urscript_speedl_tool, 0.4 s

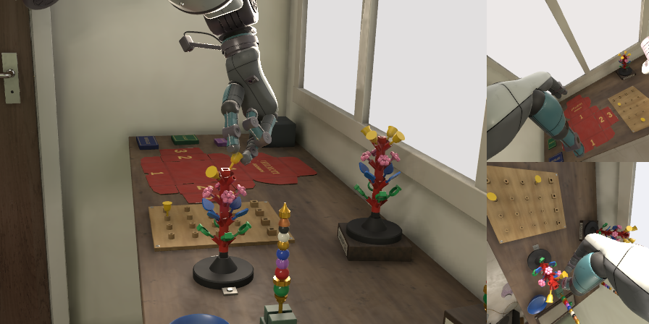R 2 258 989, -16 67 -73, 66 62 42, 4, tips 22 41 153, 24 74 155, 9 56 79. L -212 -74 1424, 0 100 0, -97 0 -24, 119, tips 22 14 152, 30 -130 154, 6 -130 154. Camera 463, 1 27 96, 100 -2 0

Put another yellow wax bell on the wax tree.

speedl(in_tool([-0.010, 0.000, -0.025, 0.00, 0.00, 0.00]), a=5) # right
rq_move(255) # right
set_thumb([0.000, 0.000, 0.000]) # right
set_index([0.000, 0.000, 0.000]) # right
set_middle([0.000, 0.000, 0.000]) # right
speedl(in_tool([0.001, 0.000, 0.000, 0.00, 0.00, 0.00]), a=5) # left
rq_move(0) # left
set_thumb([0.000, 0.000, 0.000]) # left
set_index([0.000, 0.000, 0.000]) # left
set_middle([0.000, 0.000, 0.000]) # left
